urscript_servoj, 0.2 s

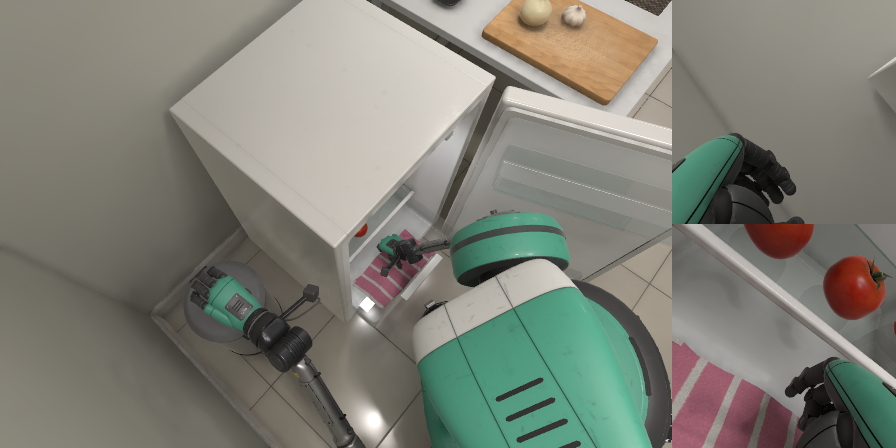R joints 3 24 -3 63 -13 -26 77, 279 -452 159, -15 10 -98, 61 -77 -17, 55, tips 15 -1 124, 15 95 126, 6 44 74, -10 40 66, -21 39 60. L joints 78 -3 -48 89 8 -43 27, 691 -209 804, 55 -46 -70, -54 44 -72, 20, tips 15 -29 125, 21 -64 125, 4 -64 125, -12 -65 122, -28 -68 109. Torso joints 22. Camera 425 42 1637, 2 -40 -92, -100 5 -5
servoj([0.0458, 0.4220, -0.0457, 1.1004, -0.2343, -0.4493, 1.3488]) # right
rq_move(108) # right
set_thumb([0.015, -0.001, 0.124]) # right
set_index([0.015, 0.095, 0.126]) # right
set_middle([0.006, 0.044, 0.074]) # right
set_ring([-0.010, 0.040, 0.066]) # right
set_little([-0.021, 0.039, 0.060]) # right
servoj([1.3557, -0.0503, -0.8448, 1.5504, 0.1356, -0.7488, 0.4729]) # left
rq_move(203) # left
set_thumb([0.015, -0.029, 0.125]) # left
set_index([0.021, -0.064, 0.125]) # left
set_middle([0.004, -0.064, 0.125]) # left
set_ring([-0.012, -0.065, 0.122]) # left
set_little([-0.028, -0.068, 0.109]) # left
set_torso([0.022])

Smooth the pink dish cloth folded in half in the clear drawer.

servoj([0.0344, 0.4407, -0.0120, 1.0654, -0.1334, -0.4986, 1.3563]) # right
rq_move(96) # right
set_thumb([0.015, -0.004, 0.124]) # right
set_index([0.015, 0.097, 0.126]) # right
set_middle([0.006, 0.044, 0.075]) # right
rq_move(201) # left
set_thumb([0.015, -0.029, 0.124]) # left
set_middle([0.004, -0.064, 0.126]) # left
set_ring([-0.013, -0.065, 0.122]) # left
